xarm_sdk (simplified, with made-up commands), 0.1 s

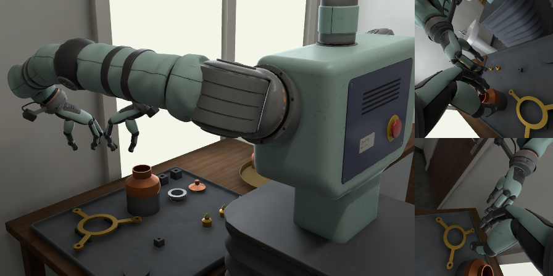R 490 123 264, 5 2 -100, 84 54 5, 30, tips 13 18 104, 20 60 105, 5 61 106. L 564 184 265, 9 -12 -99, 58 81 -4, 30, tips 13 -18 104, 20 -61 105, 5 -60 106. Base. Camera -399 741 698, 65 -67 -36, -72 -70 0
right.set_servo_cartesian([490.3, 123.1, 264.4, 177.2, 0.5, 122.5])
right.set_gripper_position(316)
right.move_thumb(12.8, 18.1, 104.1)
right.move_index(19.9, 60.4, 105.1)
right.move_middle(5.2, 60.9, 105.6)
left.set_servo_cartesian([563.7, 183.7, 265.3, -177.5, 8.2, 144.7])
left.set_gripper_position(314)
left.move_thumb(12.6, -18.2, 104.4)
left.move_index(19.8, -60.9, 105.2)
left.move_middle(5.1, -60.2, 105.7)
base.move(0.0, 0.0, 0.0)

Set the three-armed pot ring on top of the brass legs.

right.set_servo_cartesian([490.8, 120.4, 264.6, 177.0, 0.2, 122.5])
right.set_gripper_position(318)
right.move_thumb(12.9, 17.9, 104.1)
right.move_index(19.9, 60.1, 105.2)
right.move_middle(5.2, 60.2, 104.9)
left.set_servo_cartesian([564.1, 181.0, 265.5, -177.6, 8.0, 144.7])
left.set_gripper_position(311)
left.move_thumb(12.7, -17.9, 104.4)
base.move(0.1, 16.7, 0.0)
